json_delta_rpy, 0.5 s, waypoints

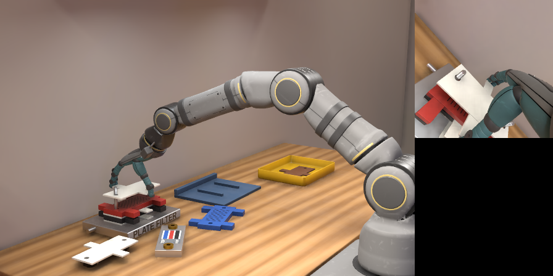R 683 39 886, 4 -1 -100, 100 3 4, 81, tips 13 -20 98, 17 98 100, 4 97 101. Base. Camera -305 1116 1337, 57 -79 -22, -81 -58 0

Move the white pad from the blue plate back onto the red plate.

{"arm": {"position": {"x": -0.6, "y": 0.5, "z": -28.7}, "thumb": {"thumb_x": -0.9, "thumb_y": 2.8, "thumb_z": 1.0}, "index": {"index_x": -0.4, "index_y": -5.1, "index_z": 2.1}, "middle": {"middle_x": 0.1, "middle_y": -5.4, "middle_z": 1.5}}}
